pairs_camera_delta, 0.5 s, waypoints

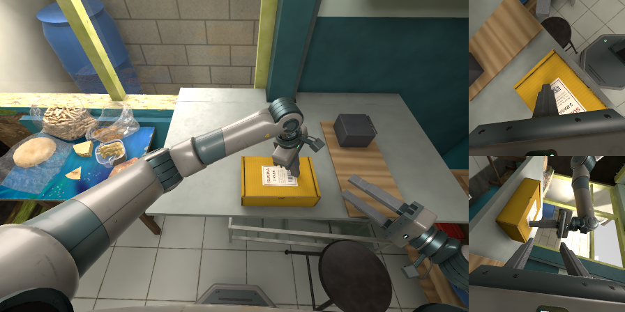R 313 86 588, -63 -55 55, -15 -61 -78, 70. L 202 55 724, 31 59 75, -54 75 -37, 0. Base. Head 2 53. Camera 703, 0 -60 -80

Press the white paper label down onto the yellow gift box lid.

R: position x=-1 y=+0 z=+0 rotation rx=+0.3 ry=+0.2 rz=+0.4 | L: position x=-50 y=-22 z=-46 rotation rx=+0.1 ry=+0.1 rz=-0.2 grip=+34 | base forward=+0 left=+0 turn_left=+0.0 | head pan=+0.1 tilt=-0.1
